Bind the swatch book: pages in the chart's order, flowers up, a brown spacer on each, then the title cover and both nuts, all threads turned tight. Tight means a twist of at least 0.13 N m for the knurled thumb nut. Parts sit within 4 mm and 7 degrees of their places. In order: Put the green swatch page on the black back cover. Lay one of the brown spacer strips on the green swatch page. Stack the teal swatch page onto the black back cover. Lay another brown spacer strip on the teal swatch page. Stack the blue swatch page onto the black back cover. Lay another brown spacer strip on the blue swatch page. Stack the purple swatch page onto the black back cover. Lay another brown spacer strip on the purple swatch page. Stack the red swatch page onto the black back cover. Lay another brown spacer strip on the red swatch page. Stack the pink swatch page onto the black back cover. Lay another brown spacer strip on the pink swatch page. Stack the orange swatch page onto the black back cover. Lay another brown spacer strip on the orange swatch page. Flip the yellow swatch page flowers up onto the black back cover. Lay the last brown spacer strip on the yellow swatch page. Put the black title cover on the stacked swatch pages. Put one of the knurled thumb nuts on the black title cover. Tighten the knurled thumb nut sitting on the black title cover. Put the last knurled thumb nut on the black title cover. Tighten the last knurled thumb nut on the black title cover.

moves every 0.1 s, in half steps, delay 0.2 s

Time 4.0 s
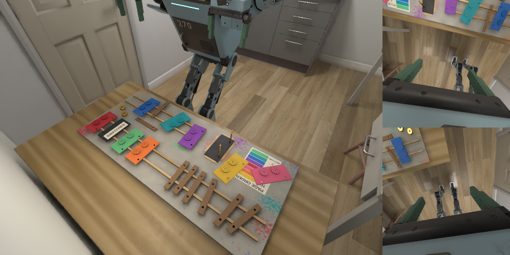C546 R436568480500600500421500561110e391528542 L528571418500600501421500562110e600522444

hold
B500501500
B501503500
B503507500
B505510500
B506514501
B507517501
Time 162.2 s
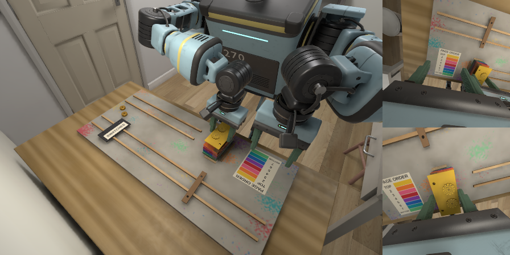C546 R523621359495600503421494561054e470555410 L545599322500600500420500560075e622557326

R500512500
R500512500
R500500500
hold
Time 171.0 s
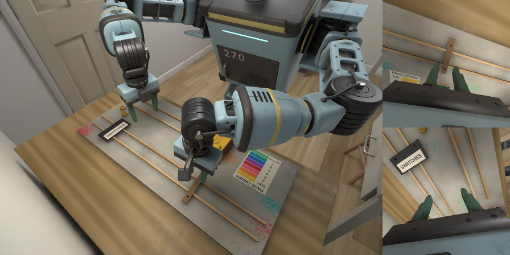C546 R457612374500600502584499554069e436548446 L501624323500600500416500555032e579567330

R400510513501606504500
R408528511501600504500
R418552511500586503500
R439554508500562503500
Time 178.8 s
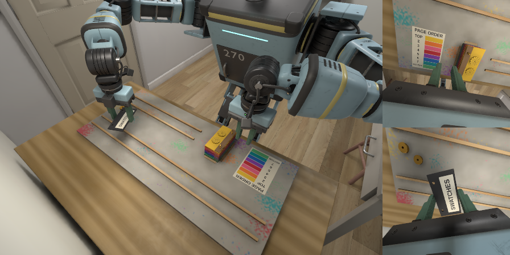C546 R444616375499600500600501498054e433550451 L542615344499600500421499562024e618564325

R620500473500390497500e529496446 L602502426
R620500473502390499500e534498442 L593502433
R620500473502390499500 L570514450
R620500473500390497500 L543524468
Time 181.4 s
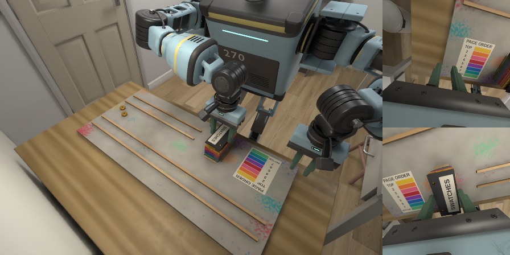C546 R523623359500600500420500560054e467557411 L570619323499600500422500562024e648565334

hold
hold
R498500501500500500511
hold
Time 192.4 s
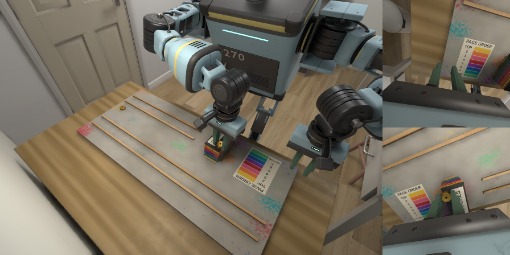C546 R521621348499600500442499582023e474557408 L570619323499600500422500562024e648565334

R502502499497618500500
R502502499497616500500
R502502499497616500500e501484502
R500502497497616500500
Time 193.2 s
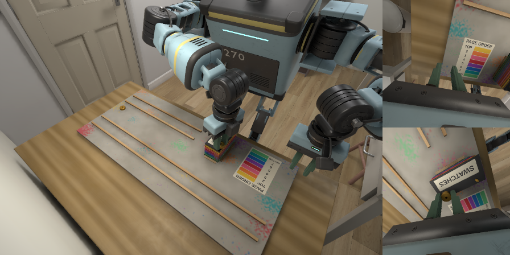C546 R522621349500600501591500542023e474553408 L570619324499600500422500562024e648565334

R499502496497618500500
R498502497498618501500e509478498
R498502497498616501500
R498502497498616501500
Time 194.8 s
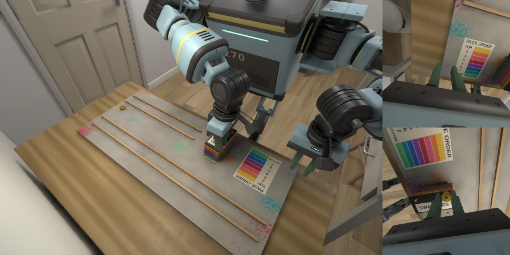C546 R522622348499600500444499417023e479543408 L570619323499600500422500562024e648565334

R499500498501384502500
R500500500501382502500
R500500500500382500500e491510502
R500502500500382500500
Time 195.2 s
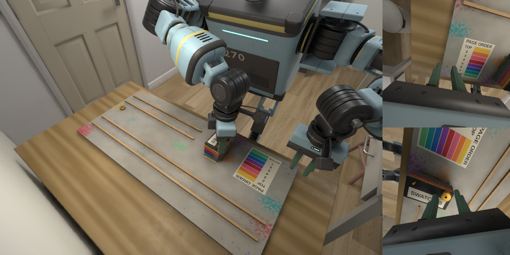C546 R522621348499600500521500402039e477547408 L570619323499600500422500562024e648565334

R500500500501382502500
R500500500501382502500
R500500500502382499500
R500502500502382499500
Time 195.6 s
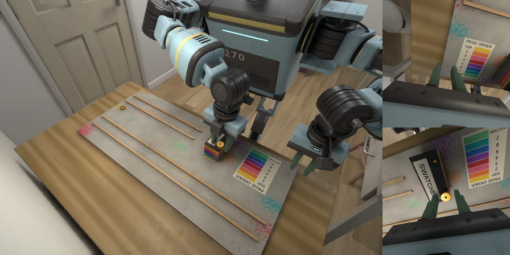C546 R522621348499600499589501454039e475550408 L570619323499600500421500562024e648565334

R500502500501382502500
R500500500501382502500
R500500500502382499500
R500500500502382499500
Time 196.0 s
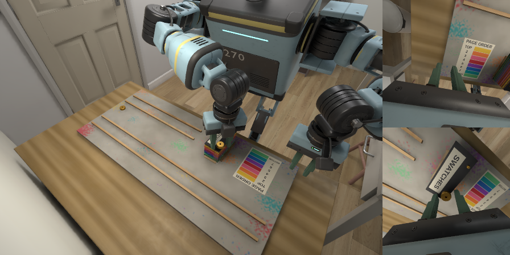C546 R522622348499600500592501540039e474554408 L570619323499600500422500562024e648565334

R500500500500382500500
R500500500501382502500e502504499
R500500500501382502500
R500500500503382500500
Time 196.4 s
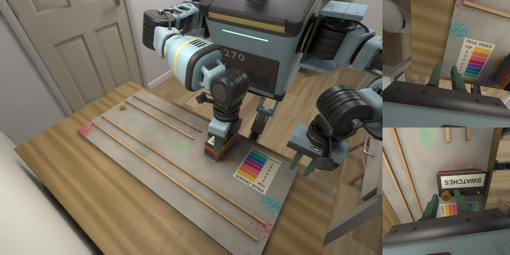C546 R522621348499600500527501596039e474556408 L570619324499600500422500562024e648565334

R500502500503382500500
R500500500502382499500
R500500500502382499500
R500500500501382502500
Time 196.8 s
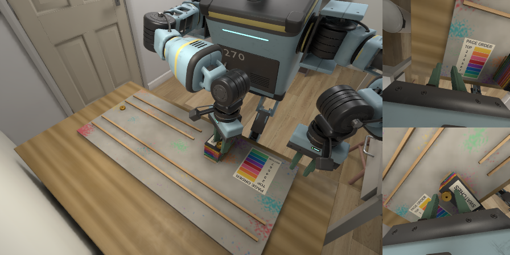C546 R522621348499600500443499582039e473558408 L570619323499600500422500562024e648565334

R500500500501382502500
R500502500503398500479
R498502501500478500500
R500500500499564498500e500490500
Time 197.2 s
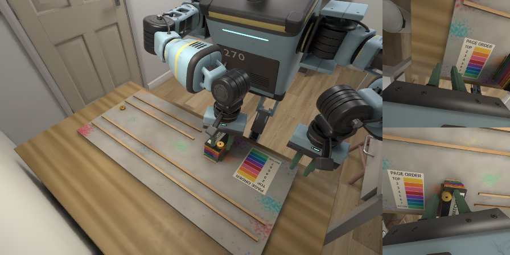C546 R522622348498600500401498512032e473560408 L570619324499600500422500562024e648565334

R500500500499606498500
R500500500498614501500
R500500500498614501494
R502500499497614500500
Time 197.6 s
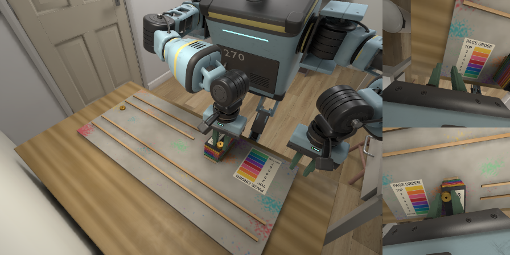C546 R521622348499600500427499569023e473558408 L570619323499600500422500562024e648565334

R502500499497614500500
R500500500498614501500
R500500500498616501500e501488502
R500500500497618500500
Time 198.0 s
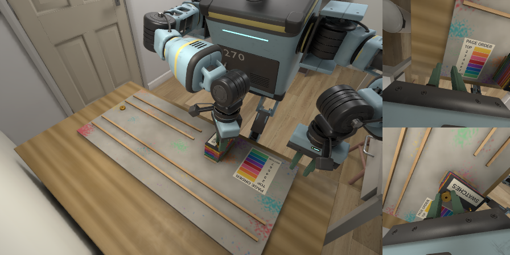C546 R522622348499600501493499600023e474558408 L570619324499600500422500562024e648565334

R500500500496620501500
R499500498497620502500e504486499
R499502498498620501500
R500500497497620500500
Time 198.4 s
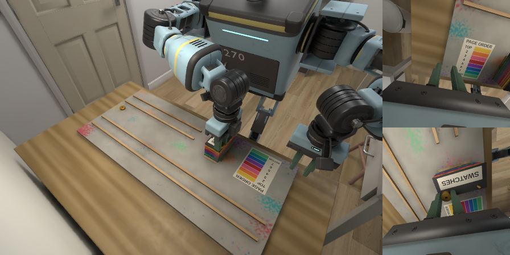C546 R522622348500600500580500559023e474555408 L570619324499600500422500562024e648565334

R500500500497620502500
R500500500498620501500e507480500
R500500500498620501500
R500500500498620501500
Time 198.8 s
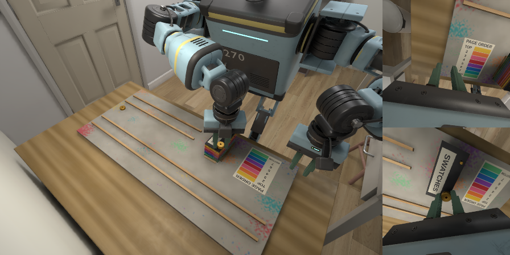C546 R522622348500600500599500485023e474553408 L570619324499600500422500562024e648565334

R499500498498620501500
R500500500497620500500
R500500500497620500500e508478501
R500500500498620501500
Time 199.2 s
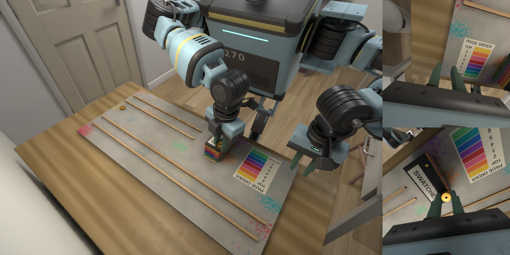C546 R522622348499600500550500413023e476549408 L570619323499600500421500562024e648565334

R502500499498620501500
R502500499497618500500
R500500500497588500500
R499500498498540501500
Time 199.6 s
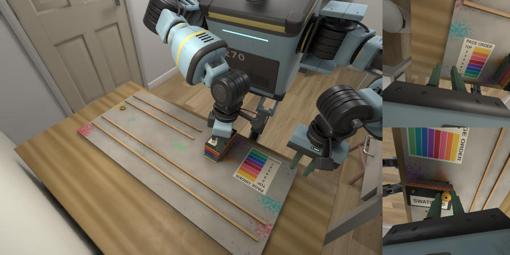C546 R522622348499600500453499412023e479544408 L570619323499600500422500562024e648565334

R499500498500510500500
hold
R500500500498500501516
R500498500498468501500
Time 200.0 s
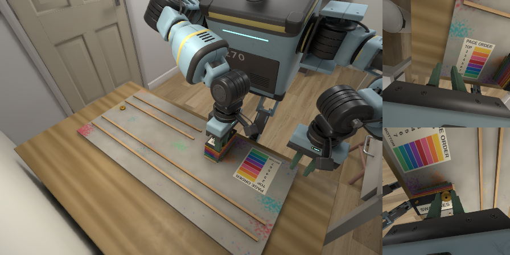C546 R522622348499600500438500422023e479544408 L570619323499600500422500562024e648565334

R500498500500420500500
R500500500501390502500
R500500500501382502500
R500500500503380500500
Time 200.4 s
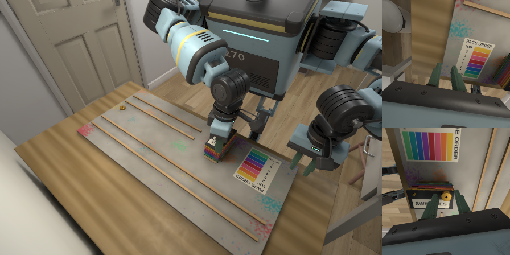C546 R522622348499600499483499401039e478546408 L570619324499600500422500562024e648565334

R500502500502380499500
R500502500500380500500e493512500
R498500501500380500500
R500498500501380502500
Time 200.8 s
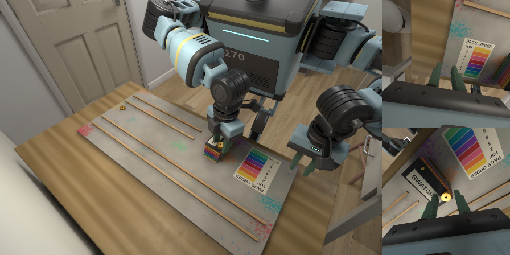C546 R522622348499600499567500425039e476550408 L570619323499600500422500562024e648565334

R500502500503380500500
R500502500503380500500
R500500500500380500500
R500500500500380500500
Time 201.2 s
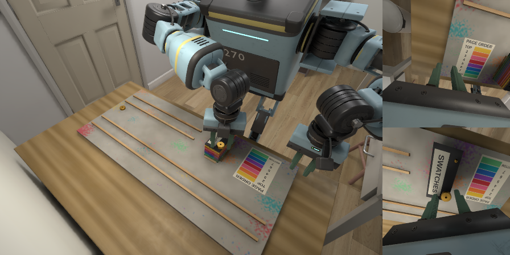C546 R522622348499600500600501506039e475553408 L570619323499600500421500562024e648565334

R500500500503382500500
R500500500503382500500
R500500500502384499500
R498500501500386500500e497504500
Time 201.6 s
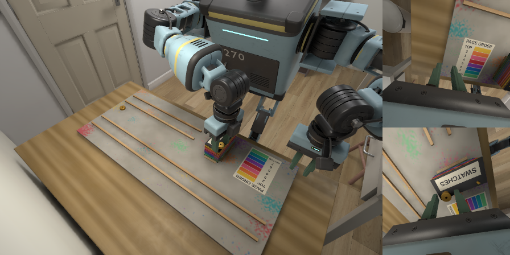C546 R522622348499600500567500574039e474555408 L570619324499600500422500562024e648565334

R500500500500386500500
R500500500503386500500
R500500500503386500500
R500502500503386500500
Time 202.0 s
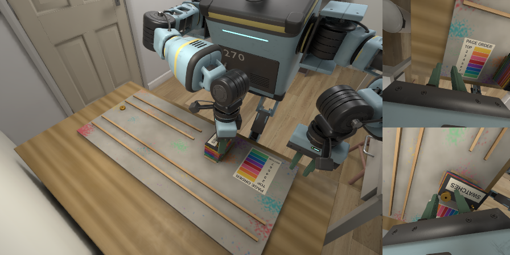C546 R522622348499600500487500599039e473557408 L570619324499600500422500562024e648565334

R500500500500386500500
R500500500500386500500
R500500500503386500500
R500500500503408500478
